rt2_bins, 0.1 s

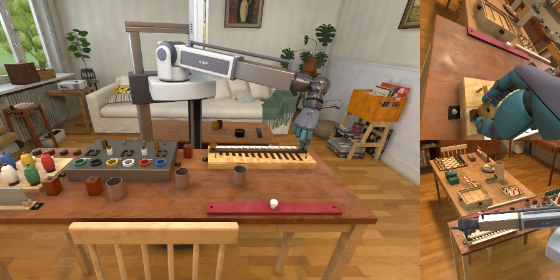R 652 393 69, -1 0 -100, 58 -82 0, 24, tips 17 27 122, 24 66 123, 7 67 123, -8 28 65, -17 31 56. Base. Camera 1192 -207 426, -84 31 -44, 34 94 2

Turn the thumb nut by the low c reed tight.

0 128 129 129 128 128 170 158 127 127 127 128 130 127 128 129 127 128 129 131 128 128 130 128 128 128
